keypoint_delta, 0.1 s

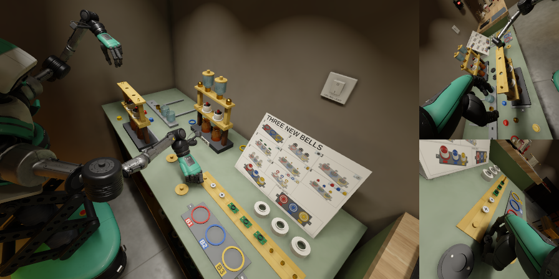R -39 674 547, 0 100 0, 64 0 -77, 10, tips 17 29 107, 18 63 108, 6 44 64, -10 42 58, -22 42 52. L -484 323 1010, 2 100 0, -87 2 50, 43, tips 15 -18 125, 24 -76 125, 7 -76 126, -10 -40 66, -22 -39 59. Base. Camera 1443, 3 62 78, 100 -4 0

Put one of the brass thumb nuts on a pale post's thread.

R500494500507499492494499507t500502499i501497498m500500500r499500500l501499501 L500500500496500502504500498t500500500i500500500m500500500r500500500l500500500 B500500500
